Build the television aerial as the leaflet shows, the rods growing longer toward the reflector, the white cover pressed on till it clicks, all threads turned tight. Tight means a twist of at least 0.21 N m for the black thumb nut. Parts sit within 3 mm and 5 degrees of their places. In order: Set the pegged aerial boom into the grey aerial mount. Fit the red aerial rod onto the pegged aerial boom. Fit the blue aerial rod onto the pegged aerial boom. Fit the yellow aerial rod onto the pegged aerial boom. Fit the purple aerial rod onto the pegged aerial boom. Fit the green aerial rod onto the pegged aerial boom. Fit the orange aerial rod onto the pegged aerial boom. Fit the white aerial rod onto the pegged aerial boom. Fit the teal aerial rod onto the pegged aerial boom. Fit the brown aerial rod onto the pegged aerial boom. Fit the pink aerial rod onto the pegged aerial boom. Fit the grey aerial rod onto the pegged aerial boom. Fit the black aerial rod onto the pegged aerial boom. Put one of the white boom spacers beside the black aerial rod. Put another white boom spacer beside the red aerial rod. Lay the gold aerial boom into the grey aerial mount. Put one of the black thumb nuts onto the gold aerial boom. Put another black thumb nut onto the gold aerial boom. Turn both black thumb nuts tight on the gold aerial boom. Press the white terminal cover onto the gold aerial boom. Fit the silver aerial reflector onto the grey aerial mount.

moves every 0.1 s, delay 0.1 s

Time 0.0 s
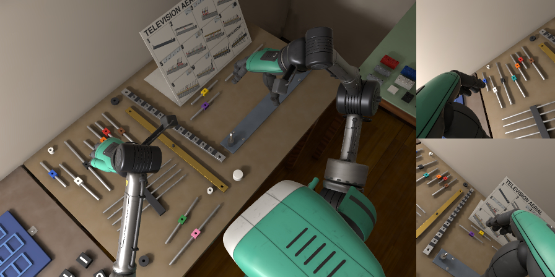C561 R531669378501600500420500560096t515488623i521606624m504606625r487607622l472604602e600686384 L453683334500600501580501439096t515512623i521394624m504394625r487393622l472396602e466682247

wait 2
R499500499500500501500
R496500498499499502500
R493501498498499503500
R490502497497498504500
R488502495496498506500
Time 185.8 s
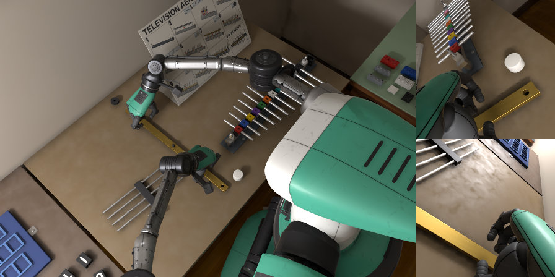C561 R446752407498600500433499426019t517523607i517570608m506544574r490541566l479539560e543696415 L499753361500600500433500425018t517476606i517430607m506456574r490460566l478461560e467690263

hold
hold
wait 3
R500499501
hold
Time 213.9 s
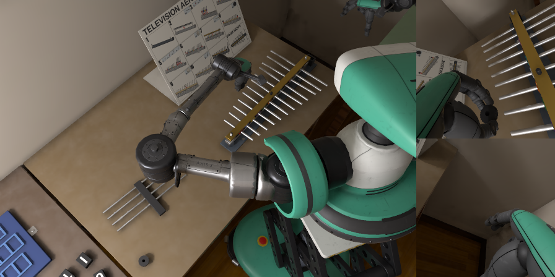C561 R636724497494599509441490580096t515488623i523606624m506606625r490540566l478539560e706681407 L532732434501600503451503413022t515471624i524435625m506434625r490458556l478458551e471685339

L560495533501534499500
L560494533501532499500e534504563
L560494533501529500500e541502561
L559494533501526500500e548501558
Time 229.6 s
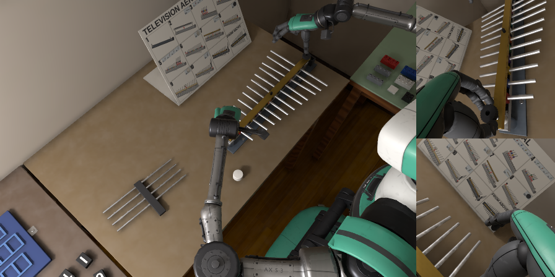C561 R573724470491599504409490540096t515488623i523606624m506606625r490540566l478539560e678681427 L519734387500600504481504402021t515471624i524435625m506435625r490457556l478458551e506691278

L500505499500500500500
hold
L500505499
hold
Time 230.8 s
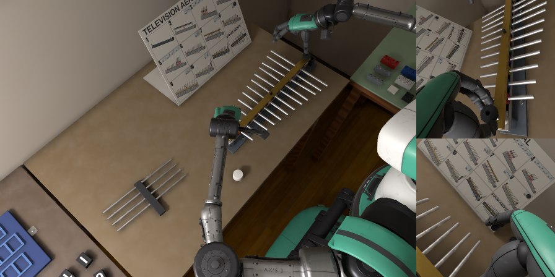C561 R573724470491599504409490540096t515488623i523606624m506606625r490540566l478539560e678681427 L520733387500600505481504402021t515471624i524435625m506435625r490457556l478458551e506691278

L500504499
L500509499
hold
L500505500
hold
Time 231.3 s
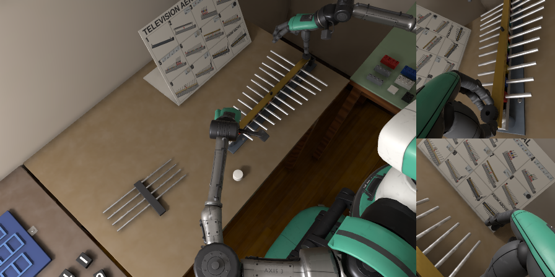C561 R573723470491599504409490540096t515488623i523606624m506606625r490540566l478539560e678681427 L520736387500600504481504402021t515471624i524435625m506435625r490457556l478458551e506692278

hold
R506500500500497500500t500505501i500491501m500494500 Lt500492498i499504499m500504499
R513501499500493499500t500510501i500485501m500489500 L499499501t500499500i500499500m500500501
R517503500499484498500t500512501i500486501m500488500 Lt500501500m500499500
R516503499499476498500t500513500i500489500m500488500 L500500501500498500500t500501500i500498500m500498500
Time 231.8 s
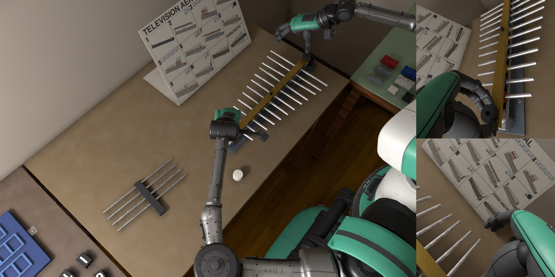C561 R575724469491599504407490536090t515493624i523596625m506601625r490540566l478539560e680681426 L520736387500600505481504402023t515472624i524435625m506435625r490457556l478458551e506692278

R515502500499470498500t499512500i500495500m500488500 L500501501498487499500t500501500i500498500m500498499
R514502499499466497500t499505500i500496500m500495500 L500501501496473499500t500502500i500497500m500497500
R514503499500464497500t500504500i500498500m500495500 L501500501497461500500t500509500i500492500m500491500r500502504l501502502
R514504500500465497500t500505500i500497500m500499500l501500499 L501500501499454500500t500515500i500487500m500486500r500501504l500501503
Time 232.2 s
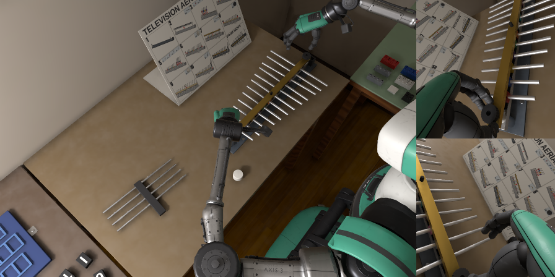C561 R582725469494600501400494499064t515507624i523586626m506587625r490540566l478539560e679682426 L519736387500600502498502400028t515475624i524432625m506432625r490457556l478458551e506691279

R514506500501468498500t500501500i500499500m500498500l501500500 L501500501500451500500t500514500i500486500m500486500r500502507l501502506e501496520
R513507499501473498500t500503500i500498500m500497500 L501499500500451500500l500500504
R510509500500481498500t500499500i501500500m500499500 L501499500499451501500r500500504l500500502
R507509500500489498500 L501499501499451501500r500500502l500500502
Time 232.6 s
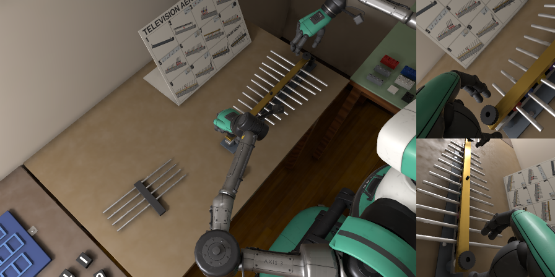C561 R587727469496600501409497459060t515510624i523584626m506585625r490540566l479539560e673683429 L520736388501600501553501415055t515489624i524418625m506418625r490459561l478460555e506690285

R505507500i500501500 L501499501499456501500r500500502e511501539
L501499500499463501500
L501499499499478501500r500500502l501500501
L501501499499491500500
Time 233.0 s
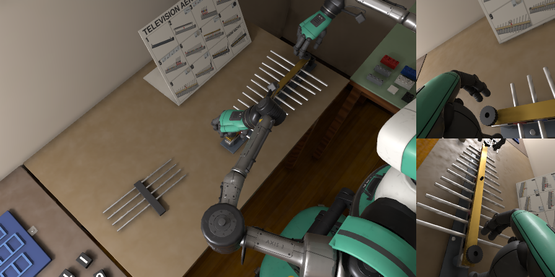C561 R590730469498600501415499447060t515509624i524584626m506584625r490540566l479539560e671684429 L520736388500600502595500468060t515491624i524416625m506416625r490459565l478460558e510691300

hold
L500500500500500500500l500501501
hold
hold
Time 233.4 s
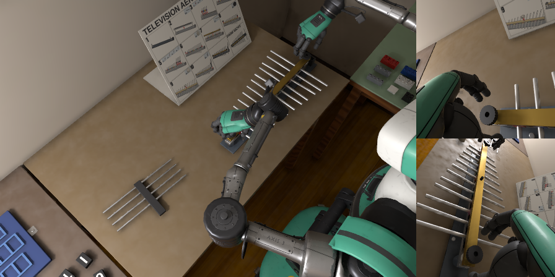C561 R590730469499600501415499447060t515509624i523584626m506584625r490540566l479539560e671684429 L520736388500600501597500476060t515491624i524416625m506416625r490459566l479461559e511691302

R500506499
R500512499
R501514499
R501511500500500501500
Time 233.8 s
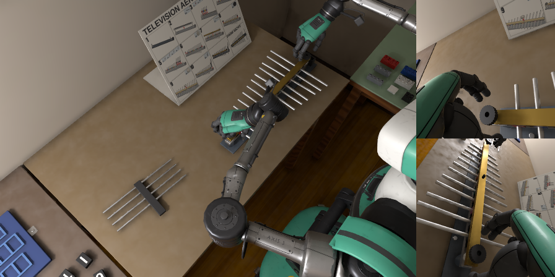C561 R590733469499600501415499447060t515509624i523584626m506584625r490540566l479539560e671684429 L520736388500600501597500476060t515491624i524416625m506416625r490459566l478461560e511691302

R500507500
hold
hold
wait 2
R491500492e498496501 L489500501
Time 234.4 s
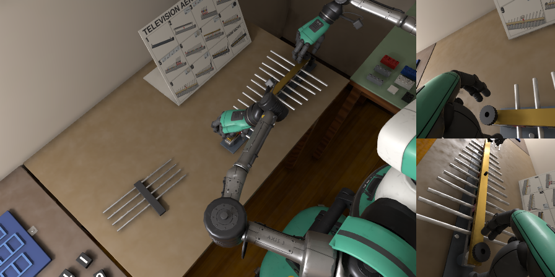C561 R589736469498600501415499447060t515509624i523584626m506584625r490540566l479539560e671685429 L520736388500600501597500476060t515491624i524416625m506416625r490459566l478461560e511691302

R483500485 L478500501
R484499484 L478500500
R492499489 L486500497
R495500491t501506500 L490500496t499494500
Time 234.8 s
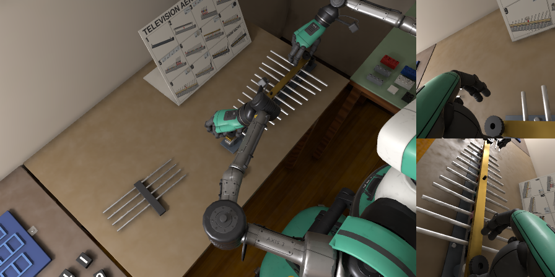C561 R585736465498600501415499447065t514504624i523584626m506584625r490540566l479539560e670684429 L514736388500600501597500476065t516496624i524416625m506416625r490459566l478461560e510691300

R494500490t502509500 L489500497t498491500
R491499491t502511501 L487500499t498488500
R489499494t501513500 L486500502t499486500
R487500498t499515500 L487500506t503484501
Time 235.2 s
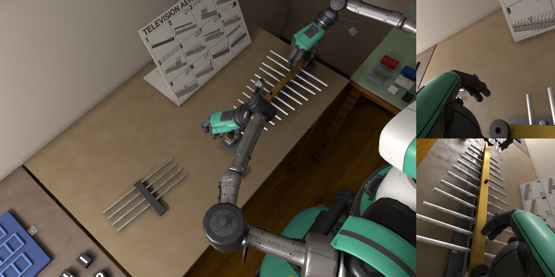C561 R584736462498600501415499448068t517501624i523584626m506584625r490540566l479539560e671684429 L512736387500600501597500475069t512500624i524416625m506416625r490459566l478461560e510691299

R487500502t495517500 L491500510t507484501
R489500507t493514500 L496500512t511485501e503496509
R493501511t491507500 L501500513t513490500
R498501512t492500500 L506500511t512497500
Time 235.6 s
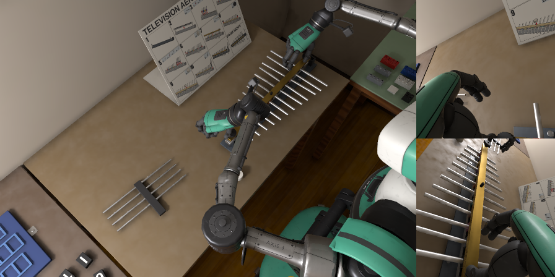C561 R579735461498600501415499448051t520518624i523584626m506584625r490540566l479539560e668684430 L507736389500600501597500475053t508484624i524416625m506416625r490459566l478461560e510691299

R502501510t493496500 L510500507t508503500
R505500508t494491500 L511500503t504506501
R508500507t497489500 L510500500t501509501
R510500504t500487501 L509500497t498511501
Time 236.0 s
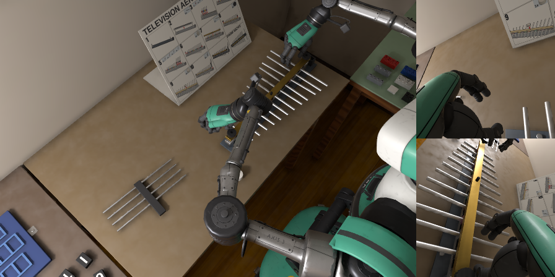C561 R579736465498600501415498447048t511521624i523584626m506584625r490540566l479539560e665685431 L510736393500600501597500476048t522479624i524416625m506416625r490459566l478461560e511690303

R512501502t502486501 L509500494t495513501
R512501498t504487501 L507500491t493514501
R510500494t506490500 L503500489t492513500
R507499491t508495500 L499500488t490510499
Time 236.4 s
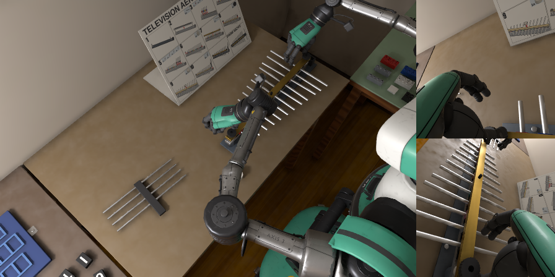C561 R582736467498600501415499447061t506509624i523584626m506584625r490540566l479539560e667685430 L513736392500600502597500476057t524488625i524416625m506416625r490459566l478461560e511691303

R504499489t510499500 L495500488t489505499
R500499489t510502501 L492500491t488499499
R496499489t509505501 L490500494t490495500
R492499491t506508500 L488500498t492492500
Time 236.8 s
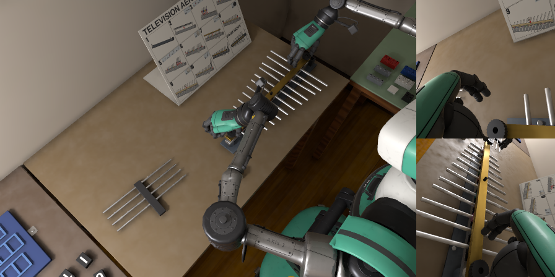C561 R585736464498600501415499447068t512501624i523584626m506584625r490540566l479539560e671685429 L513736388500600501597500476069t518500624i524416625m506416625r490459566l478461560e510691299

R490500494t503511500 L488500502t496490500
R489500498t500512500 L490500505t500489500
R489500501t498512500 L493500508t505488501
R490499505t496511500 L496500510t509488501
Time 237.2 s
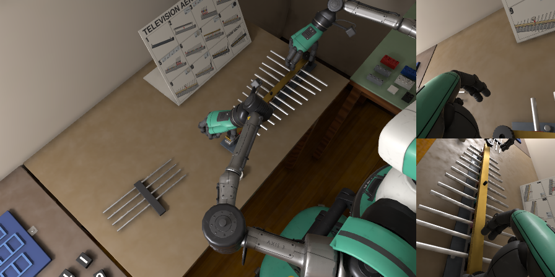C561 R582736461498600500415499447066t525504624i523584626m506584625r490540566l479539560e670685429 L509736388500600501597500475067t504498623i524416625m506416625r490459566l478461560e510691299

R492500508t494508501 L499500512t511489501
R495500511t490506501 L504500512t514491501
R500501512t488500501 L508500510t514497501e503497510
R505501511t488495500 L511500506t514504502
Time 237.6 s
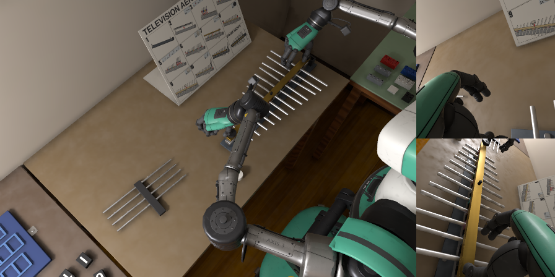C561 R579736462498600500415499448053t527516624i523584626m506584625r490540566l479539560e666685430 L508736390500600501597500475053t504484622i524416625m506416625r490459566l478461560e511691301

R509501510t486491500 L512501502t512510502
R511502507t488487500 L512501498t509514502
R513502503t493484500e508496498 L511501495t504517501
R513501498t498485500 L508501491t498517501
